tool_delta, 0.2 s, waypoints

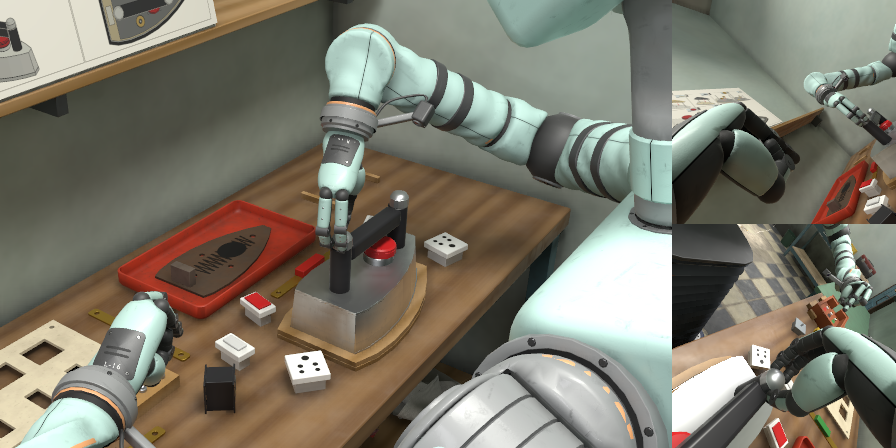R 18 514 895, 0 100 -1, -34 -1 -94, 15, tips 9 26 104, 21 55 105, 5 52 104. L -134 484 665, 18 53 83, -11 85 -51, 0, tips 18 -37 67, 15 -39 104, 5 -37 62. Base. Camera 650, 1 49 87, 100 -3 0

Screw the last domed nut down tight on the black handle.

R501500495501501461502t500499500i500501500m500502500 L500500500t500500500i500499501m500500500
